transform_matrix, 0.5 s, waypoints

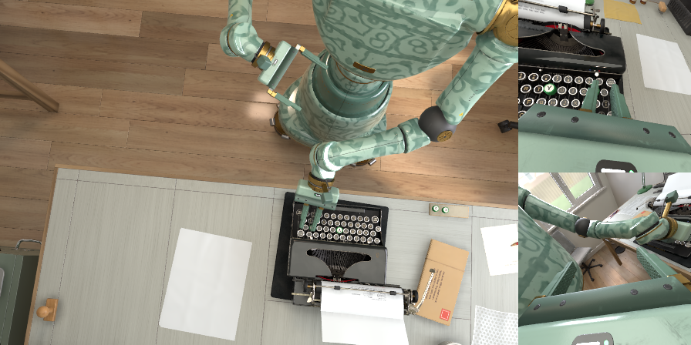R 276 -112 282, 12 96 -26, 95 -19 -27, 110. L 578 24 96, 81 12 -57, 15 -99 0, 22. Base. Camera 709 -72 1384, -16 -7 -98, -38 92 0
right matrix: 0.305 0.945 0.117 0.276 0.212 -0.187 0.959 -0.112 0.929 -0.268 -0.257 0.282; gripper: 0.110
left matrix: 0.563 0.148 0.813 0.578 0.081 -0.989 0.124 0.024 0.823 -0.004 -0.568 0.096; gripper: 0.022
base: 0.000 0.000 0.000

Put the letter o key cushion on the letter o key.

right matrix: 0.304 0.946 0.117 0.275 0.213 -0.187 0.959 -0.112 0.929 -0.266 -0.258 0.283
left matrix: 0.515 0.447 0.731 0.508 0.259 -0.894 0.365 0.147 0.817 0.002 -0.576 0.105; gripper: 0.025
